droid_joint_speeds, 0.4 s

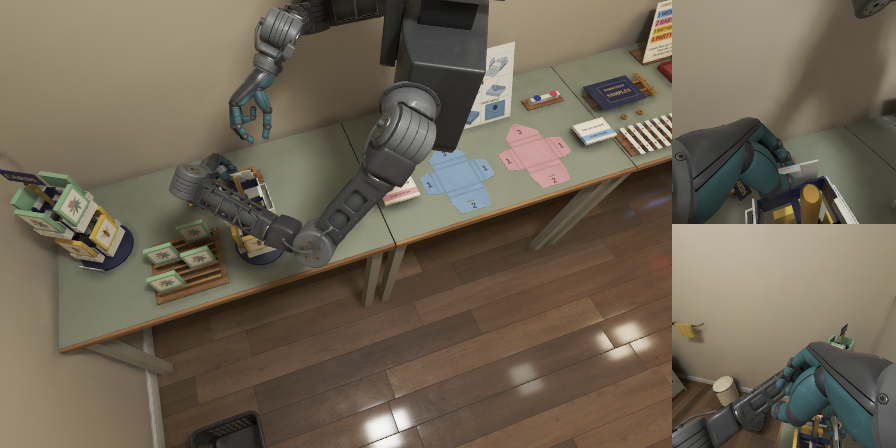R joints 72 -1 -63 106 53 -76 79, 362 256 616, -28 52 -81, 87 49 1, 19, tips 15 29 124, 23 64 125, 6 64 125, -10 41 66. L joints 28 31 -20 85 80 -88 -29, 510 193 330, -38 -25 -89, -54 84 -1, 5, tips 15 -35 125, 24 -54 126, 6 -56 125, -11 -43 56. Torso joints 631. Base. Camera 56 804 1311, 11 -46 -88, -98 -21 -1

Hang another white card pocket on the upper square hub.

[0.00, 0.00, 0.00, 0.00, 0.00, 0.00, 0.00, 0.80, 0.000, 0.000, 0.000, 0.000, 0.000, 0.000, 0.000, 0.000, 0.000, 0.000, 0.000, 0.000, -0.01, 0.00, 0.01, -0.01, 0.01, 0.00, 0.00, 1.00, 0.000, 0.000, 0.000, 0.000, 0.000, 0.000, 0.000, 0.000, 0.000, 0.000, 0.000, 0.000, 0.000, 0.000, 0.000, 0.000]
